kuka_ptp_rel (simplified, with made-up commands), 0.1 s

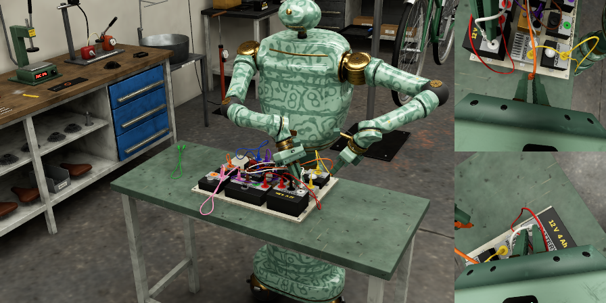R joints 66 -8 -75 70 -145 77 158, 469 196 976, 17 49 -85, 95 -31 1, 10. L joints 66 81 -80 116 128 -67 -49, 362 285 992, 1 -56 -83, -100 1 -2, 11. Torso joints 396. Base. Camera 1938 888 1877, -75 -51 -43, -54 84 -5

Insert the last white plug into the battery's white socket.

R: PTP_REL {A1 -0.22, A2 0.17, A3 -0.09, A4 0.25, A5 -0.14, A6 -0.10, A7 0.13}
R: GRIP(0.4)
L: GRIP(0.4)
